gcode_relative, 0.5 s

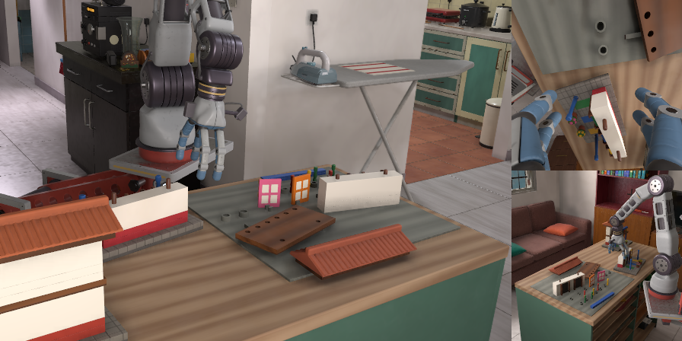R 556 -292 144, -11 -13 -99, 79 -61 -1, 112, tips 18 -65 147, 18 63 147, -18 63 147, -18 -63 147. Base. Camera 1217 -1428 603, -39 86 -34, 90 43 5

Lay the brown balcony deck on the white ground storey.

G91 G1 X71.9 Y16.0 Z-21.4 A2.5 B-2.5 C8.4 S126.1
M100 (thumb) 0.0 -3.8 -0.5
M100 (index) 0.0 4.1 -0.9
M100 (middle) 0.0 4.0 -0.4
M100 (ring) 0.0 -4.5 -0.9
